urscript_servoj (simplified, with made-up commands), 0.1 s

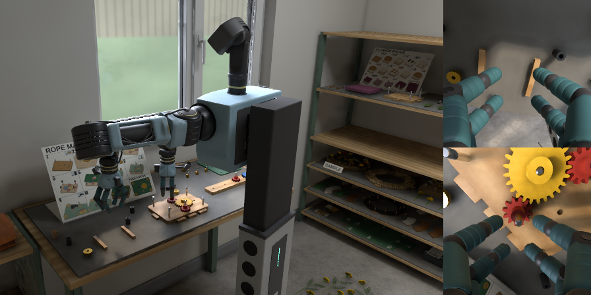R joints 78 14 -110 97 -104 68 134, 372 12 72, -2 3 -100, -69 72 3, 31, tips 18 -23 131, 19 25 131, -19 16 130, -19 -16 129. L joints 99 76 -124 124 -103 68 -40, 365 300 127, 0 0 -100, 0 -100 0, 33, tips 19 25 131, 19 -25 131, -19 -25 131, -19 25 131. Torso joints 763. Base. Camera -686 1075 820, 56 -76 -34, -79 -61 4
right: servoj([1.3655, 0.2425, -1.9163, 1.6935, -1.8170, 1.1859, 2.3388])
right: rq_move(184)
right: set_thumb([0.018, -0.023, 0.131])
right: set_index([0.019, 0.025, 0.131])
right: set_middle([-0.019, 0.016, 0.130])
right: set_ring([-0.019, -0.016, 0.129])
left: servoj([1.7286, 1.3205, -2.1680, 2.1626, -1.7969, 1.1825, -0.6959])
left: rq_move(180)
left: set_thumb([0.019, 0.025, 0.131])
left: set_index([0.019, -0.025, 0.131])
left: set_middle([-0.019, -0.025, 0.131])
left: set_ring([-0.019, 0.025, 0.131])
set_torso([0.763])
set_base([0.000, 0.000, 0.0000])

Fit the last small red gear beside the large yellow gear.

right: servoj([1.4216, 0.2778, -1.8799, 1.7580, -1.7596, 1.2343, 2.3041])
right: rq_move(181)
right: set_thumb([0.018, -0.024, 0.131])
right: set_index([0.019, 0.024, 0.131])
right: set_middle([-0.019, 0.022, 0.130])
right: set_ring([-0.019, -0.023, 0.130])
left: rq_move(178)
left: set_ring([-0.019, 0.026, 0.131])
set_base([0.000, 0.000, -0.0001])
